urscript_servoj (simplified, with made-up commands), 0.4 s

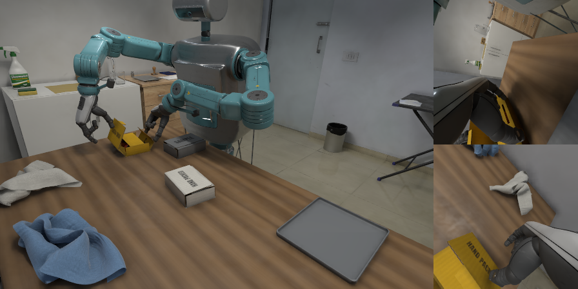R joints 118 8 -114 66 106 -72 55, 582 -42 71, -50 0 -86, 86 -2 -50, 39, tips 15 10 124, 15 84 126, 6 44 74. L joints 84 41 -86 132 54 -50 -15, 429 19 39, 49 -11 -87, 20 98 -1, 49, tips 16 -3 124, 15 -90 125, 6 -44 74. Torso joints 190. Base. Camera 948 803 408, -69 -60 -40, -67 74 3
right: servoj([2.0559, 0.1364, -1.9964, 1.1501, 1.8586, -1.2614, 0.9558])
right: rq_move(150)
right: set_thumb([0.015, 0.010, 0.124])
right: set_index([0.015, 0.084, 0.126])
right: set_middle([0.006, 0.044, 0.074])
left: servoj([1.4716, 0.7220, -1.4926, 2.3000, 0.9352, -0.8776, -0.2694])
left: rq_move(125)
left: set_thumb([0.016, -0.003, 0.124])
left: set_index([0.015, -0.090, 0.125])
left: set_middle([0.006, -0.044, 0.074])
set_torso([0.190])
set_base([0.000, 0.000, 0.0000])

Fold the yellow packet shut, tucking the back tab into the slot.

right: servoj([1.9788, 0.0817, -1.9740, 1.0428, 2.0136, -1.4105, 0.8441])
right: rq_move(149)
left: servoj([1.4865, 0.7144, -1.4880, 2.2706, 0.9665, -0.8677, -0.2945])
left: set_thumb([0.015, -0.003, 0.125])
set_base([0.000, 0.000, -0.0001])
